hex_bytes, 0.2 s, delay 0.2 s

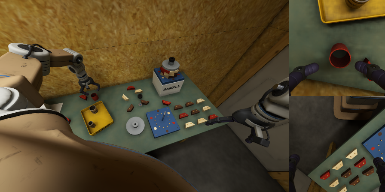R 339 397 130, 0 100 0, -88 0 47, 126, tips 0 -74 146, 0 74 147. L -407 580 496, 0 100 0, -84 0 -54, 60, tips 0 38 138, 0 -38 138. Base. Head 28 51. Camera 659, 0 78 62, 100 0 0

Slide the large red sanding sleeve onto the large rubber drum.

8008008008008008000008008008008008008007F980A8B0800800800865800800800800800800800800800800800
